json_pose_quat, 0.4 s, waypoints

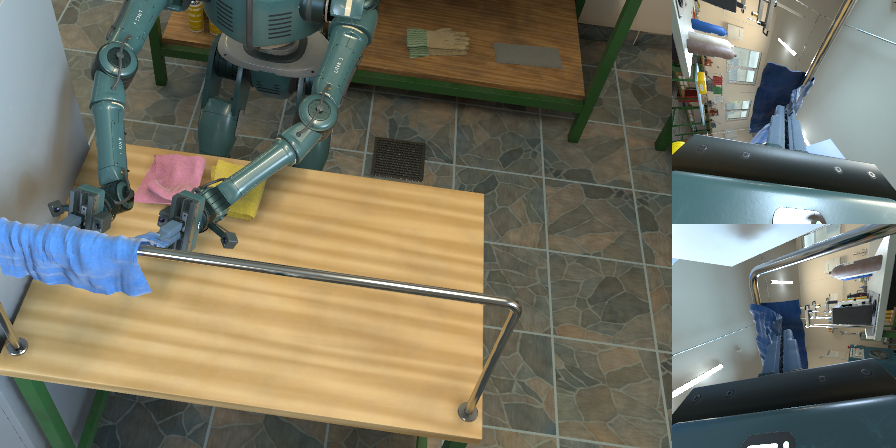R 809 -165 1082, 86 -9 50, 50 -5 -87, 2. L 780 12 1089, 85 -15 50, -49 9 87, 2. Base. Camera 1529 404 2210, -61 -7 -79, -20 98 7
{"right": {"position": [0.809, -0.165, 1.082], "rotation": [0.581, -0.334, 0.371, -0.642], "gripper": 0.002}, "left": {"position": [0.780, 0.012, 1.089], "rotation": [0.664, 0.382, 0.321, 0.556], "gripper": 0.002}, "base": [0.000, 0.000, 0.000]}

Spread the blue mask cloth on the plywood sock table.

{"right": {"position": [0.813, -0.162, 1.106], "rotation": [0.579, -0.344, 0.378, -0.635], "gripper": 0.000}, "left": {"position": [0.784, 0.015, 1.111], "rotation": [0.654, 0.387, 0.334, 0.558], "gripper": 0.001}}
